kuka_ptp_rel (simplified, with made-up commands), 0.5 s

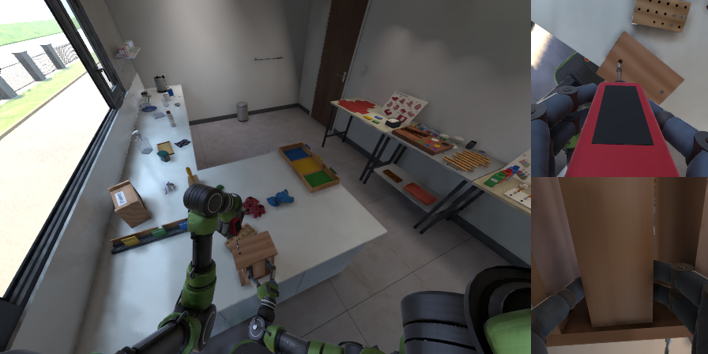R joints -62 -10 70 -92 -86 30, 434 -9 1002, 96 28 0, -28 96 0, 53, tips 0 -36 145, 12 34 145, -12 34 145. L joints -17 16 132 18 -111 166, 466 69 1275, -1 1 -100, 73 -69 -1, 35, tips 0 27 144, 12 -26 146, -12 -25 146. Torso joints 839. Base. Head -6 43. Camera 116 -9 1850, 72 -7 -69, -10 -99 0

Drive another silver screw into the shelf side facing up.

R: GRIP(38.2)
L: PTP_REL {A1 -0.32, A2 -4.19, A3 -1.86, A4 -0.77, A5 5.83, A6 -1.68}
L: GRIP(20.3)
